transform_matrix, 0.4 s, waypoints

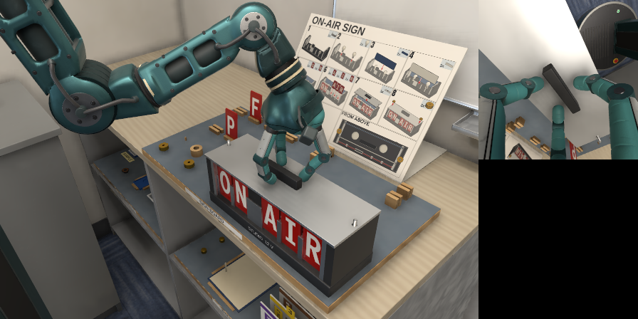R 454 -105 152, -8 1 -100, -73 68 7, 47, tips 0 -31 151, 28 16 152, -27 16 152. Base. Camera 213 -598 555, 25 78 -57, 94 -34 -6
matrix: -0.677 -0.731 -0.078 0.454 -0.734 0.679 0.015 -0.105 0.042 0.067 -0.997 0.152; gripper: 0.047; thumb: 0.000 -0.031 0.151; index: 0.028 0.016 0.152; middle: -0.027 0.016 0.152
base: 0.000 0.000 0.000

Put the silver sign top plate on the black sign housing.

matrix: -0.678 -0.732 -0.068 0.453 -0.735 0.678 0.014 -0.104 0.036 0.059 -0.998 0.156; gripper: 0.059; thumb: 0.000 -0.041 0.153; index: 0.032 0.019 0.152; middle: -0.031 0.019 0.153
